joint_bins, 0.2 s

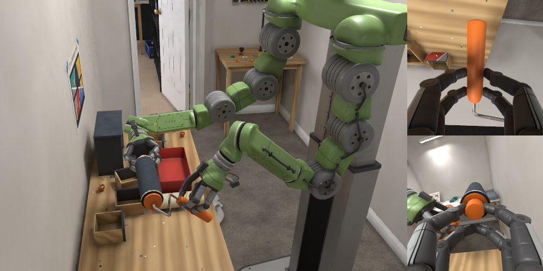R joints 1 20 33 36 124 -106 44, 615 41 315, 7 100 1, 98 -6 -20, 23, tips 19 -19 146, 18 19 146, -18 5 141, -18 -5 141. L joints -5 -12 23 120 142 114 53, 519 161 239, 61 -5 -79, 8 100 0, 21, tips 19 18 145, 18 -18 146, -18 -19 146, -18 18 146. Torso joints 780. Base. Camera 763 1011 938, -28 -83 -48, -95 31 1

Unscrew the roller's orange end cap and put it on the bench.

128 140 110 135 127 129 39 15 128 128 128 128 128 128 128 128 128 128 128 128 128 128 128 128 128 128 128 13 128 128 128 128 128 128 128 128 128 128 128 128 128 128 128 128
